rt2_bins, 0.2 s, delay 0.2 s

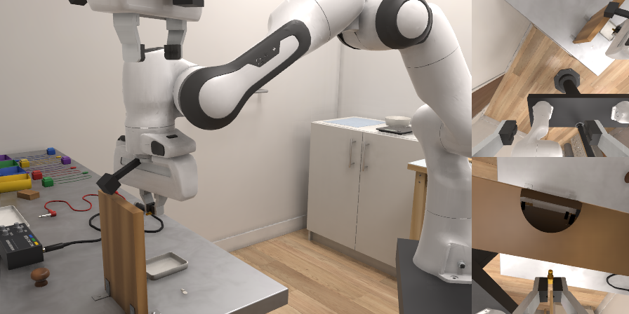R 624 39 164, -1 0 -100, 91 -41 -1, 5. L 481 292 450, 0 0 -100, 0 -100 0, 80. Camera 244 760 452, 29 -93 -23, -96 -29 0

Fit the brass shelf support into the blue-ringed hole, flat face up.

0 133 135 129 126 129 119 240 128 128 128 128 128 128 0
